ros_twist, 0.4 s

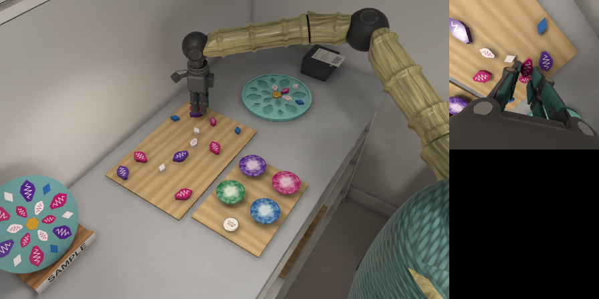R 896 -188 901, 0 0 -100, 53 -85 0, 22. Base. Camera 142 542 1823, 45 -51 -74, -75 -66 0

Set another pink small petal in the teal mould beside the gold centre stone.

twist: {linear: {x: -0.115, y: -0.206, z: 0.001}, angular: {x: 0.00, y: 0.00, z: -0.94}}
gripper: {position: 0.000}
cmd_vel: {linear: {x: 0.000, y: 0.000}, angular: {z: 0.000}}
